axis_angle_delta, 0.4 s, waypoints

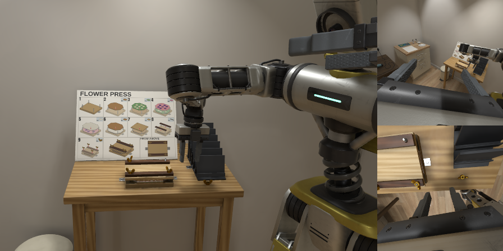R 191 -461 107, 7 4 -100, -98 20 -6, 46. L 410 203 542, 32 -93 -20, -94 -29 -20, 110. Base. Camera 787 512 576, -49 -82 -29, -86 50 5

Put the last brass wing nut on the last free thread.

right position: -7.3 1.9 -4.5; rotation: -0.29 0.56 -0.78 7.1
left position: 0.0 0.0 0.0
base: 0.0 0.0 0.0
